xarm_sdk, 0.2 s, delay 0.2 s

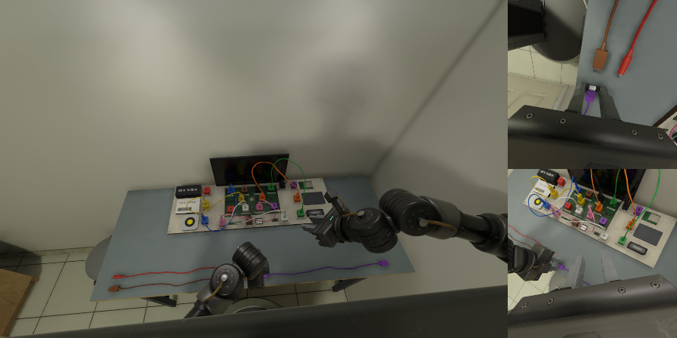R 370 -200 224, 45 37 -81, 64 -77 0, 30. L 279 -37 18, 0 -14 -99, 100 0 0, 26. Base. Head -5 52. Camera 125 -7 827, 61 -5 -79, -9 -100 0
right.set_servo_cartesian([370.5, -199.6, 223.7, 180.0, -36.1, 39.6])
right.set_gripper_position(228)
left.set_servo_cartesian([279.3, -36.6, 18.2, -179.9, 7.8, 89.8])
left.set_gripper_position(200)
base.move(0.0, 0.0, 0.0)
head.move(-5.0, 51.9)

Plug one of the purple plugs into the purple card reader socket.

right.set_servo_cartesian([370.6, -199.4, 223.7, 180.0, -36.1, 39.6])
left.set_servo_cartesian([279.2, -36.9, 13.6, -180.0, 7.9, 89.8])
base.move(-0.1, 0.0, 0.0)
